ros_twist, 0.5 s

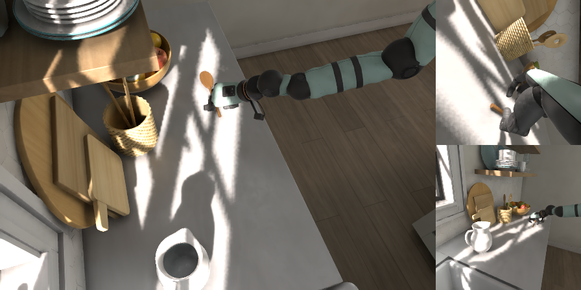R 218 515 40, 43 4 -90, 19 97 13, 11, tips 16 28 108, 23 65 110, 5 44 74, -11 40 66, -27 37 59. Base. Camera -435 697 860, 52 -14 -84, -26 -97 0

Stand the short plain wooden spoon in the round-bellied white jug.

twist: {linear: {x: 0.031, y: 0.003, z: -0.065}, angular: {x: 0.00, y: 0.00, z: 0.00}}
gripper: {position: 0.011}
thumb: {thumb_x: 0.000, thumb_y: 0.000, thumb_z: 0.000}
index: {index_x: 0.000, index_y: 0.000, index_z: 0.000}
middle: {middle_x: 0.000, middle_y: 0.000, middle_z: 0.000}
ring: {ring_x: 0.000, ring_y: 0.000, ring_z: 0.000}
little: {little_x: 0.000, little_y: 0.000, little_z: 0.000}
cmd_vel: {linear: {x: 0.000, y: 0.000}, angular: {z: 0.000}}
